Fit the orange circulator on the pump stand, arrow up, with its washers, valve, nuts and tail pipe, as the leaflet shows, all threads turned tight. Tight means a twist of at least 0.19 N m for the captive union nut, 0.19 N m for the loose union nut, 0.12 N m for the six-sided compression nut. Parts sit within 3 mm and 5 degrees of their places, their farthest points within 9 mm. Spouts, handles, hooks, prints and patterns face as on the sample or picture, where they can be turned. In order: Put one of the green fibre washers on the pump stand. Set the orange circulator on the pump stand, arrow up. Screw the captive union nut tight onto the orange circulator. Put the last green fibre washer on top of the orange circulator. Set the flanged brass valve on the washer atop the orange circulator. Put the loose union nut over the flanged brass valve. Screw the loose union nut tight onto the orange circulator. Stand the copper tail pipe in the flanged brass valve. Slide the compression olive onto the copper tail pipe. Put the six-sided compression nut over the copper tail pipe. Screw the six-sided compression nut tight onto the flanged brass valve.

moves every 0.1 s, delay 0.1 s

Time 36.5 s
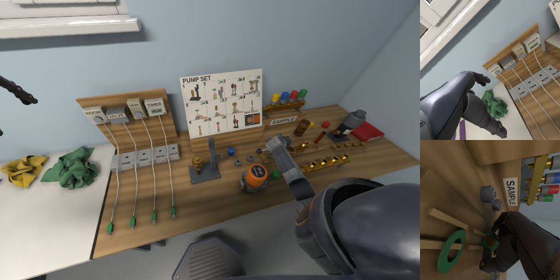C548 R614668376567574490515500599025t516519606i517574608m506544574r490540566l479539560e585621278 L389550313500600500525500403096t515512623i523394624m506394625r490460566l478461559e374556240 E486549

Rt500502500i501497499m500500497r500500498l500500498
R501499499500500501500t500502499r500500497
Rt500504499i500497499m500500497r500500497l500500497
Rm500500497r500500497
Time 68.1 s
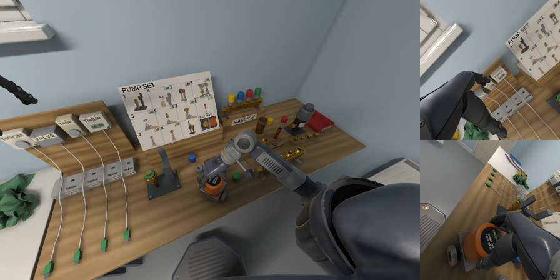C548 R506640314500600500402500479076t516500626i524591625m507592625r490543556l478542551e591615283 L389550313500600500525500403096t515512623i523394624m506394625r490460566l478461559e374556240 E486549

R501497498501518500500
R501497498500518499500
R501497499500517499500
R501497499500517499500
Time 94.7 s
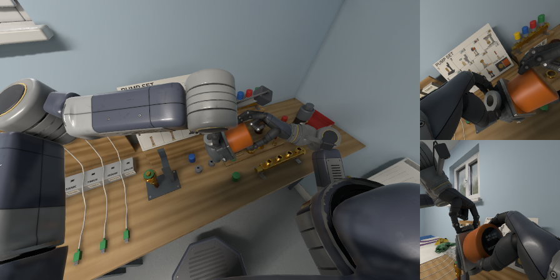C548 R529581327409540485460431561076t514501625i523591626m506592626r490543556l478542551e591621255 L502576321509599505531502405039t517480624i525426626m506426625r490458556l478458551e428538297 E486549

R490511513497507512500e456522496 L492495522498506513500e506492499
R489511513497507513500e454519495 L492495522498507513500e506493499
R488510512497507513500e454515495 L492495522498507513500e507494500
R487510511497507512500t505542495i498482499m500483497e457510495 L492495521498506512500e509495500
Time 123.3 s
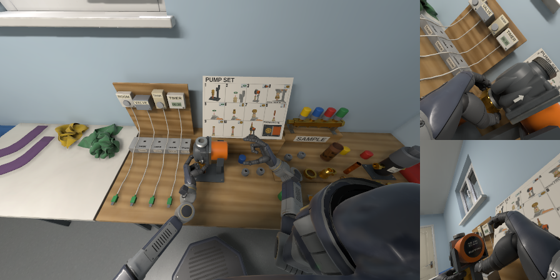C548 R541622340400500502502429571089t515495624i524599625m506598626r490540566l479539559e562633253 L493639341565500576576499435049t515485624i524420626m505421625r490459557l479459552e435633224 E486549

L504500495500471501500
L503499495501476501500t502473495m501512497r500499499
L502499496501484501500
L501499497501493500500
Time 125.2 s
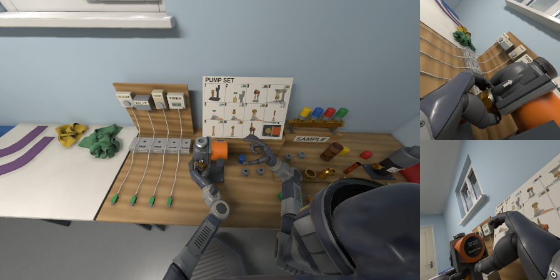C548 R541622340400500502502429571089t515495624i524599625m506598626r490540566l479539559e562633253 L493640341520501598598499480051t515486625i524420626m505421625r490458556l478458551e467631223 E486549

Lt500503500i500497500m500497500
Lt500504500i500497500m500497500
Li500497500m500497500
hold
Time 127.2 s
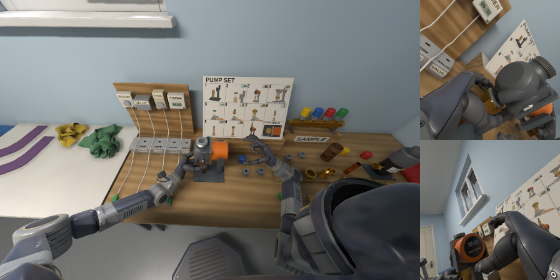C548 R541622340400500502502429571089t515495624i524599625m506598626r490540566l479539559e563633253 L493640341599500517517500401060t515491625i524416626m506416626r490460566l479460559e398603264 E486549

L500498504500527500500e523472542
L500498503499524499500e524490526
L500500501499519500500
L500500500500510500500e513502509
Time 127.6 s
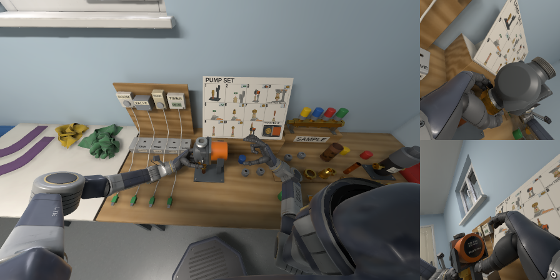C548 R541622340400500502502429571089t515495624i524599625m506598626r490540566l479539559e562633253 L493639341597500476476500403060t515491625i524416626m506416626r490460566l479460559e406589283 E486549

L500499499500503500500
hold
hold
L499500499t500498500i500502500m500503500
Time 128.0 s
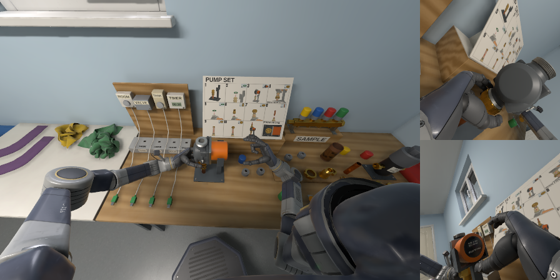C548 R541622340400500502502429571089t515495624i524599625m506598626r490540566l479539559e562633253 L493639341594500467467500406060t515491625i524416626m506416626r490460566l479460559e409589285 E486549

Lt500496500i500504500m500505500e500505497
L499500499500498500500i500504500m500505500
L499499498500496500500t499496500i500505500m500501500e493507491
L499499497500491499500i499502499m500502499e487509485
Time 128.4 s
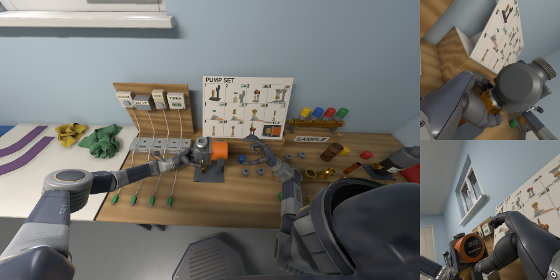C548 R541622340400500502502429571089t515495624i524599625m506598626r490540566l479539559e562633253 L492640341595500468468500405055t516488625i524418626m506419626r490460566l479460559e408590284 E486549

L499500496500485499500t500487498i499506499m500507498r500500498l500500498
L499500495500478500500t502477496i499511498m500512497r500500497
L498500494500472500500t502475495i499513498m500513497l500500497
L499499493500469500500t502474495i499515498m500514497r500500497
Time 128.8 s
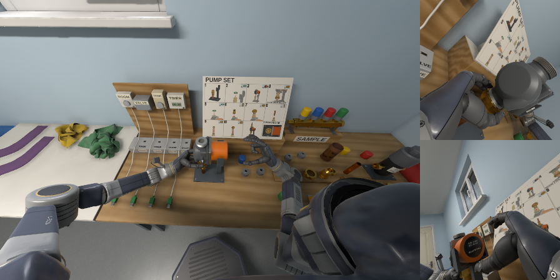C548 R541622340400500502502429571089t515495624i524599625m506598626r490540566l479539559e562633253 L493640341600499495495500400050t515485624i524419625m506421625r490460564l479460558e399601266 E486549

L499499494500469501500m500514497r500500497l501499498e519562422
L499499494500470501500i498516498l501499498e542559423
L500500493500472500500r500500497l501499498e562550428
L500500494501474500500e569536441
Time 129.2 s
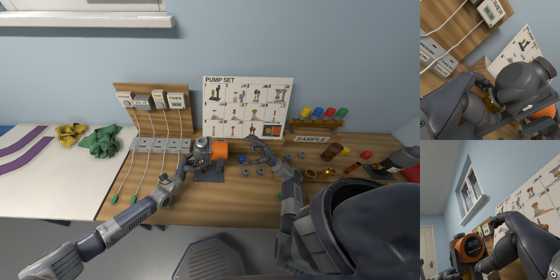C548 R541622340400500502502429571089t515495624i524599625m506598626r490540566l479539559e562633253 L493640341594500535535499406049t516485624i524420625m506421625r490460561l479460555e408621241 E486549

L501498495501475500500r500499497l500500498e557521463
L502497496501475499500e539510486
L502497496501472500500r500499498l500500498e531506500
L502498496500469501500e540506504
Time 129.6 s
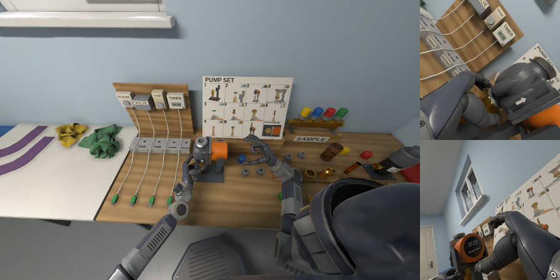C548 R541622340400500502502429571089t515495624i524599625m506598626r490540566l479539559e562633253 L493639341570499572572499430049t514485624i523420625m505421625r490459558l479459553e435633224 E486549

L503499496500469500500e558504499
L503499496500471500500i499513498r499499499l500499499e570498494
L503499496500477501500
L502499497500484501500
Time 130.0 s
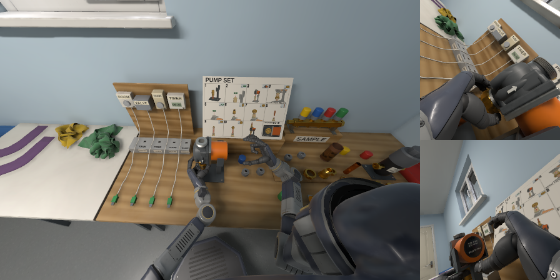C548 R541622340400500502502429571089t515495624i524599625m506598626r490540566l479539559e562633253 L493640341536500593593499464049t515486624i523421625m505422625r490458557l479459551e455633223 E486549

L501499497501492500500
hold
hold
hold
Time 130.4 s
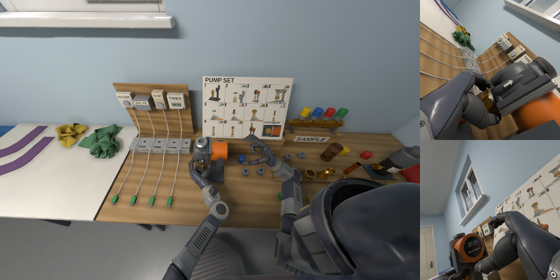C548 R541623340400500502502429571089t515495624i524599625m506598626r490540566l479539559e562633253 L493640341521500598598499479049t515486624i523421625m506422625r490458556l478458551e467631223 E486549

Lt501482497i499509499m500508498
Lt500496500i500502500m500502500
Lt500501500i500499500m500499500
Lt500502500i500498500m500498500
Lt500503500i500497500m500497500
Lt500504500i500496500m500497500
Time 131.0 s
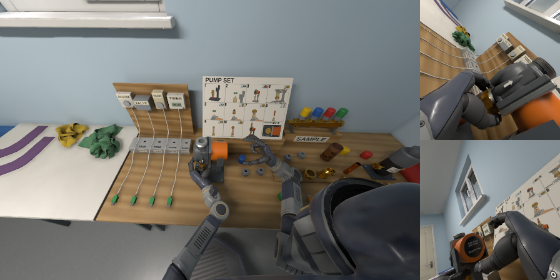C548 R541623340400500502502429571089t515495624i524599625m506598626r490540566l479539559e562633253 L493640341521500598598499479055t515488624i524418625m505419626r490458556l478458551e467631223 E486549

Lm500497500
Li500499500
L499500499500501500500i500501500r500500501l500500501
L498500499500505500500t500499500m501500500r500500503l500502504
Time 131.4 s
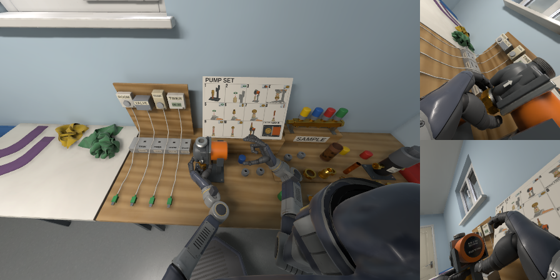C548 R541623340400500502502429571089t515495624i524599625m506598626r490540566l479539559e562633254 L493640341522500598598500478061t515492625i524415625m505416626r490458556l478458551e466631223 E486549

L497499500500510500500r500501503l500501503
L496499500500518500500r500502507l501502505
L495499500500525500500r500501505l500500503
L495499501500528500500r500501504l500500503
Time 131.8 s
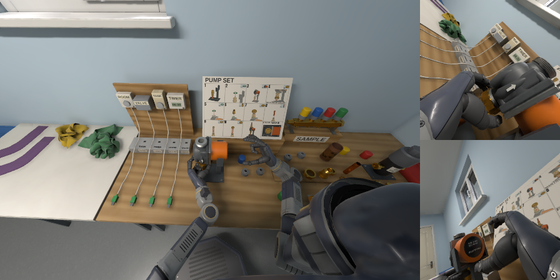C548 R541623340400500502502429571089t515495624i524599625m506598626r490540566l479539559e562633254 L492640341541500591591500459060t515491625i524416625m506416626r490460562l478460556e454634223 E486549

L496499501500528500500r500500502l500500502e436493513
L497499501500528500500r500500502e446489512
L496500501500528500500
L497501502500528500500l501500501
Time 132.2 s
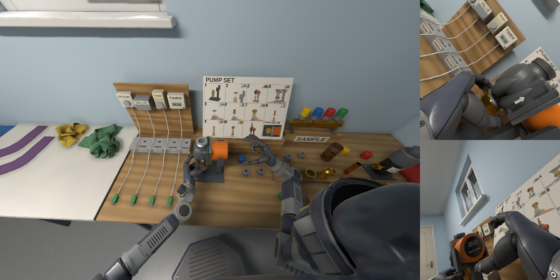C548 R541622340400500502502429571089t515495624i524599625m506598626r490540566l479539559e563633254 L493639341579500561561500421060t515491625i524416625m506416626r490460565l478460558e420629231 E486549

L497501503500528500500
L497500504500528500500
L497499504500528499500l500501501
L498498504500527499500
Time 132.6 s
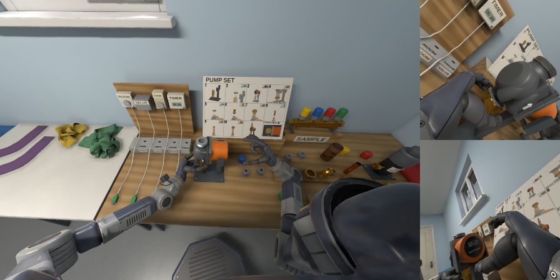C548 R541622340400500502502429571089t515495624i524599625m506598626r490540566l479539559e563633254 L493640341596500528528500404060t515491625i524416625m506416626r490460566l479460559e402613252 E486549

L499497504500527499500
L500497504500528499500
L500497504500527500500e525480536
L500498503500522500500e523496521
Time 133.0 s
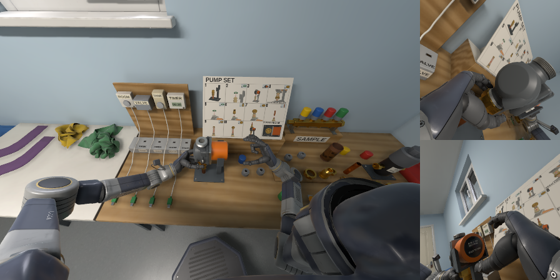C548 R541622340400500502502429571089t515495624i524599625m506598626r490540566l479539559e562633253 L493639341599500485485501401060t515491625i524416625m506416626r490460566l478461560e402590279 E486549

L500500501499515500500
L500500499499507500500
L499499499500502500500
hold
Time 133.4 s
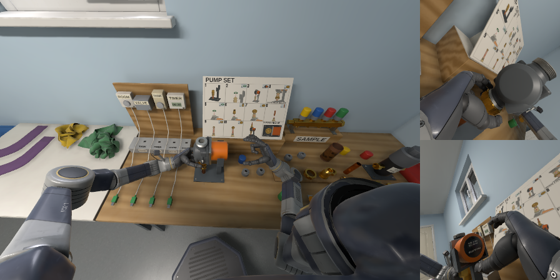C548 R541622340400500502502429571089t515495624i524599625m506598626r490540566l479539559e562633253 L493639341594500467467499406060t515491625i524416625m506416626r490460566l478461560e409588285 E486549

hold
L500500499t500495500i500505500m500505500e499506496
L500500498e497508494
L499500498501498500500i500505500m500506500e495506493
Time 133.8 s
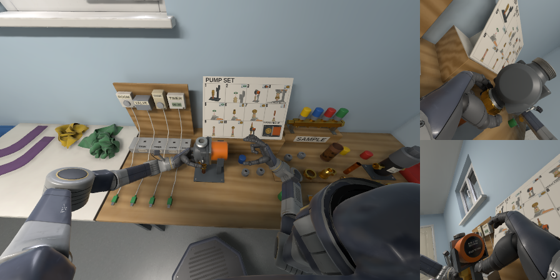C548 R541622340400500502502429571089t515495624i524599625m506598626r490540566l479539559e562633253 L493640341594500467467500406055t515489625i524418626m506418626r490460566l478461560e409589285 E486549

L500499498500495500500t500497500i500502500m500503499e493506492
L499499497500490500500t501487498i499507499m500507498r500500498l501499498
L498499496501485500500t502477496i499511499m500511497r500500497
L498500495500478500500t502474495i499513498m500512497l501499497
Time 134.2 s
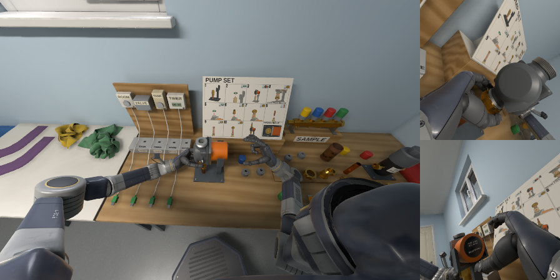C548 R541623340400500502502429571089t515495624i524599625m506598626r490540566l479539559e562633253 L493640341598500481481500402051t515486624i524420625m506420625r490460564l479461558e403594277 E486549

L498500494500472499500t501474495i499515498m500515496r500500497
L499500493500469500500i499516498r500500497l501500498
L499499494500469500500l500500498e519561423
L499499493500471500500r500500497l500500498e541558424
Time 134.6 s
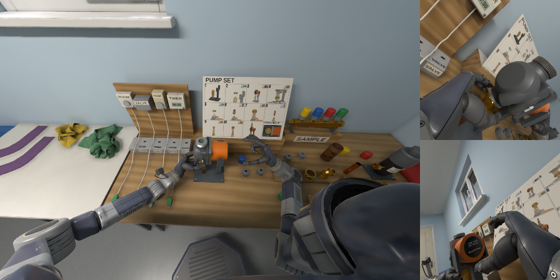C548 R541623340400500502502429571089t515495624i524599625m506598626r490540566l479539559e563633253 L493640341598500519519500402049t516485624i525420626m506421625r490460561l479460556e399608257 E486549

L500500493501472500500e561550428
L500500494501473500500r500499497l500499498e568536441
L501498495501474500500e557521463
L502496496501474500500e539511486
